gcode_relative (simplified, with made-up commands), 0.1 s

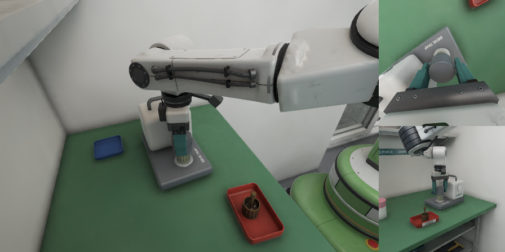R 794 -98 102, 0 0 -100, 30 95 0, 61. Base. Camera 885 316 466, -21 -77 -60, -95 30 -5

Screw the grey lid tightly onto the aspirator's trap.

G91 G1 X0.2 Y0.2 Z-0.4 A0.1 B0.0 C11.1 S60.6
